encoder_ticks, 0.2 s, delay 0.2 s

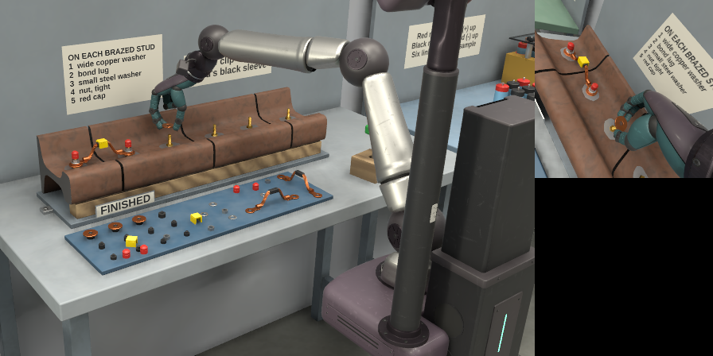R joints 6 37 36 61 -17 52 -6, 677 193 949, -1 0 -100, 87 49 -1, 23, tips 15 28 124, 24 66 125, 6 65 125, -10 41 61, -22 40 55. Torso joints 472. Base. Camera -712 1003 1539, 71 -57 -41, -61 -79 4
2120,2465,2461,2739,1859,2640,1978,23,15,28,124,24,66,125,6,65,125,-10,41,61,-22,40,55,472,0,0,2048

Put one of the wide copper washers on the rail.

2126,2477,2460,2742,1858,2623,1963,8,15,32,123,23,63,124,6,64,125,-10,41,61,-21,40,55,472,0,0,2048
